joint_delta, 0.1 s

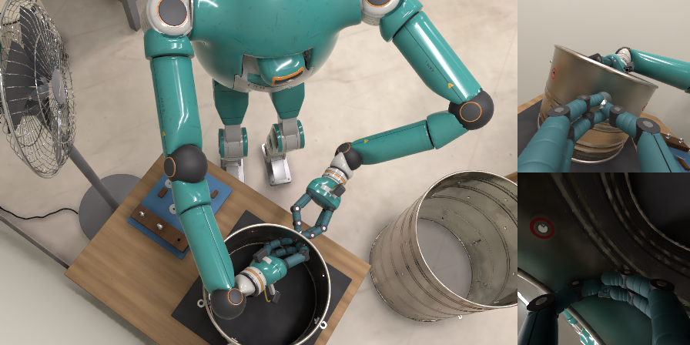R joints 87 19 -21 28 99 -107 118, 553 -4 130, -50 76 -43, -34 -62 -71, 5, tips 0 -12 130, 12 5 129, -12 15 131. L joints 89 54 -106 117 -55 -58 -121, 525 4 132, 74 -67 0, -64 -70 32, 0, tips 0 3 143, 12 -8 146, -12 -1 143. Torso joints 420. Base. Camera 782 -178 1253, -35 9 -93, 15 99 4

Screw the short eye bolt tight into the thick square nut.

R497499500505500502503495t500503498i500500500m500492496 L540486448493499468286500t500480487i500522488m500512493 B500500500
